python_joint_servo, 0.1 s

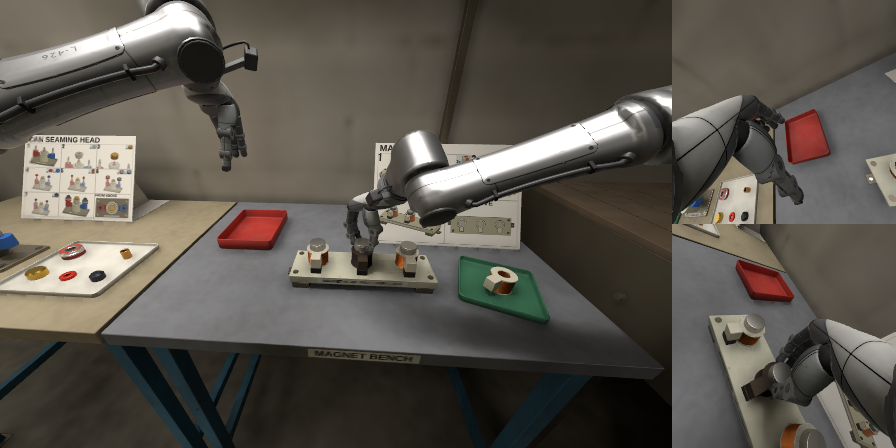R joints 124 75 -116 133 74 -45 68, 579 -172 95, 0 -1 -100, 93 37 -1, 30, tips 14 25 134, 26 71 135, 7 72 135, -11 46 60. L joints 105 49 -60 96 79 -97 68, 677 85 279, 0 0 -100, -100 0 0, 104, tips 9 10 133, 25 -112 135, 6 -113 135, -11 -113 131. Torso joints 530. Camera 144 -20 395, 86 -18 -48, -20 -98 0
right.servo_j([2.170, 1.310, -2.022, 2.315, 1.295, -0.785, 1.192])
right.gripper.move(0.030)
right.move_thumb(0.014, 0.025, 0.134)
right.move_index(0.026, 0.071, 0.135)
right.move_middle(0.007, 0.072, 0.135)
right.move_ring(-0.011, 0.046, 0.060)
left.servo_j([1.828, 0.857, -1.050, 1.684, 1.373, -1.684, 1.194])
left.gripper.move(0.104)
left.move_thumb(0.009, 0.010, 0.133)
left.move_index(0.025, -0.112, 0.135)
left.move_middle(0.006, -0.113, 0.135)
left.move_ring(-0.011, -0.113, 0.131)
torso.move(0.530)

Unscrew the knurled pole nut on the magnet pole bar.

right.servo_j([2.137, 1.341, -1.973, 2.227, 1.645, -0.626, 0.551])
right.gripper.move(0.015)
right.move_thumb(0.015, 0.050, 0.127)
right.move_index(0.024, 0.060, 0.132)
right.move_middle(0.006, 0.059, 0.131)
right.move_ring(-0.012, 0.046, 0.060)
left.servo_j([1.828, 0.856, -1.050, 1.682, 1.373, -1.685, 1.193])
